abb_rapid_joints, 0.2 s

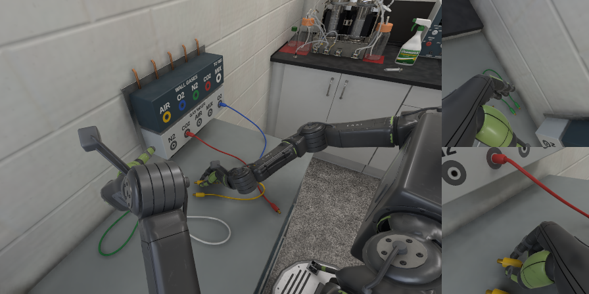R joints 64 -4 -89 72 8 -82 151, 593 120 27, 55 46 -70, 63 -77 -1, 1, tips 15 36 125, 15 61 126, 6 44 63, -10 41 57, -21 40 52. L joints 59 70 -24 111 -111 82 -49, 533 360 342, 69 -62 -37, -37 -74 56, 96, tips 15 12 123, 21 -106 124, 4 -106 125, -13 -107 122, -28 -104 102. Torso joints 418. Base. Camera 158 481 694, 51 -55 -66, -76 -65 -4
T_ROB_R: MoveAbsJ [64.2,-4.1,-88.8,71.5,8.3,-81.6,150.8], vmax, fine, tool0;
T_ROB_R: g_MoveTo 1.5;
T_ROB_R: Set_thumb [14.6,36.3,124.8];
T_ROB_R: Set_index [15.3,61.2,126.1];
T_ROB_R: Set_middle [6.5,44.3,63.4];
T_ROB_R: Set_ring [-9.7,41.1,57.0];
T_ROB_R: Set_little [-21.4,40.3,51.9];
T_ROB_L: MoveAbsJ [58.8,70.2,-23.6,110.6,-111.3,82.1,-48.7], vmax, fine, tool0;
T_ROB_L: g_MoveTo 96.0;
T_ROB_L: Set_thumb [15.0,12.0,123.1];
T_ROB_L: Set_index [21.1,-105.7,124.2];
T_ROB_L: Set_middle [4.0,-106.2,125.3];
T_ROB_L: Set_ring [-12.6,-106.9,121.5];
T_ROB_L: Set_little [-28.1,-104.4,102.2];
Set_torso [418.4];
Set_base [0.0,0.0,0.0];

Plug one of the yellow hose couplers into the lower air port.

T_ROB_R: MoveAbsJ [65.1,-3.9,-87.7,73.0,9.0,-83.1,149.8], vmax, fine, tool0;
T_ROB_R: g_MoveTo 0.0;
T_ROB_R: Set_thumb [16.6,53.1,118.9];
T_ROB_R: Set_index [18.1,43.3,120.2];
T_ROB_R: Set_middle [6.5,44.5,62.7];
T_ROB_R: Set_ring [-10.6,41.8,56.6];
T_ROB_R: Set_little [-21.0,40.3,51.7];
Set_base [-0.1,0.0,0.0];
